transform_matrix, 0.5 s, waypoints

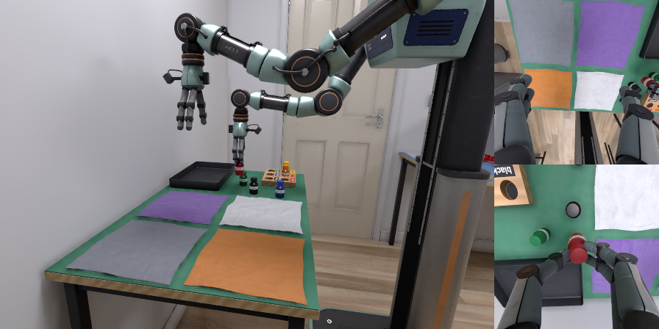R 545 -182 145, 1 0 -100, 0 100 0, 18, tips 0 -17 145, 12 18 146, -12 18 147. L 613 126 314, 0 0 -100, 0 -100 0, 126, tips 0 75 145, 12 -74 147, -12 -74 147. Base. Camera 341 850 386, 16 -96 -24, -98 -17 2
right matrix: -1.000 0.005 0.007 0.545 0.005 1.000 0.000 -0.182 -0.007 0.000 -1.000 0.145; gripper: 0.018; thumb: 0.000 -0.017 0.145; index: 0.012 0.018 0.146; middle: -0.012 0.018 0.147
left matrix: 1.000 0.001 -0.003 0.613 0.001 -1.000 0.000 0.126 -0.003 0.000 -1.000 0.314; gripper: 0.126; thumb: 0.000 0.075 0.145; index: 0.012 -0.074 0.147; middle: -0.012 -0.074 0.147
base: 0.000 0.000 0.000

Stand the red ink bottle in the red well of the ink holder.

right matrix: -1.000 0.005 0.004 0.394 0.005 1.000 0.000 -0.306 -0.004 0.000 -1.000 0.151; gripper: 0.003; thumb: 0.000 -0.004 0.140; index: 0.012 0.010 0.144; middle: -0.012 0.007 0.143
left matrix: 1.000 0.001 -0.001 0.613 0.001 -1.000 0.001 0.126 -0.001 -0.001 -1.000 0.315
